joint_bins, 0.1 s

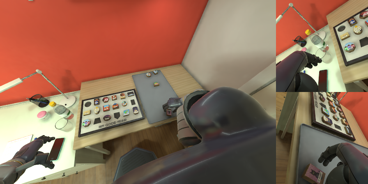R joints -48 -53 77 98 90 -77 -82, 247 -403 43, 2 2 -100, 67 74 3, 47, tips 15 16 124, 24 78 125, 7 78 126, -10 40 66, -21 39 60. L joints 106 62 -99 141 46 -75 33, 329 272 187, 0 0 -100, -100 0 0, 96, tips 15 12 123, 21 -106 124, 4 -106 125, -13 -107 122, -28 -104 102. Torso joints 639. Base. Head -31 52. Camera 96 -38 673, 53 -31 -79, -51 -86 0

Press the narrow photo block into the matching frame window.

129 130 126 125 127 129 125 100 128 128 128 128 128 128 128 128 128 128 128 128 128 128 128 128 128 128 128 128 128 128 255 128 128 128 128 128 128 128 128 128 128 128 128 128 128 128 128 128 128 128 128 128
